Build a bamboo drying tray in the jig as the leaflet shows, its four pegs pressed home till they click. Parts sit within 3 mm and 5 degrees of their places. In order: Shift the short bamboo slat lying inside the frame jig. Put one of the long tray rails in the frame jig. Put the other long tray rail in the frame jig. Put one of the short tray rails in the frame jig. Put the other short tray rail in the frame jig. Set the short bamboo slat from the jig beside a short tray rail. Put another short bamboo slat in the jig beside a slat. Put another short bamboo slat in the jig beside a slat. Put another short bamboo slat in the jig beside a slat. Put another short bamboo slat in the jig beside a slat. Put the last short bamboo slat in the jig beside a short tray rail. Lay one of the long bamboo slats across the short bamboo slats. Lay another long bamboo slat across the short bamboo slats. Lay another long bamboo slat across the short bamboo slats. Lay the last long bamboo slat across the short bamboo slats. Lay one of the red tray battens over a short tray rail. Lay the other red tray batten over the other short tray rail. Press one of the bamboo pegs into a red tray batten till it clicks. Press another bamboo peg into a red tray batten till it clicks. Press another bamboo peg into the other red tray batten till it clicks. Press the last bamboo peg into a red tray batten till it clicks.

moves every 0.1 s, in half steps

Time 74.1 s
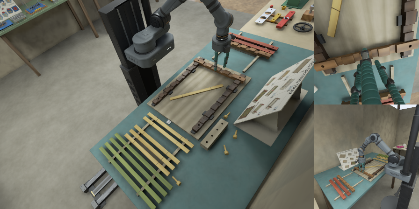C552 R561704472500600499403500524053e523593496

R500482498
hold
hold
hold
B500503500
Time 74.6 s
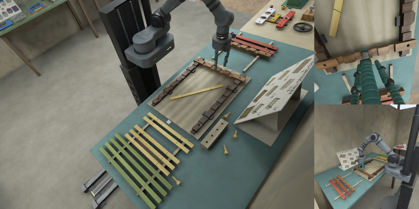C552 R561703471500600499403500524053e522592496

B500511500
B500516500
B500513500
hold
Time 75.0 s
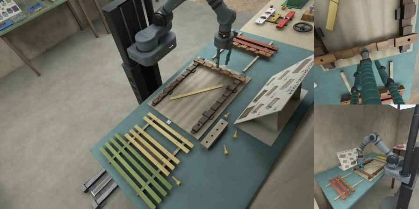C552 R565703476500600499403500524053e526592500

hold
hold
hold
hold
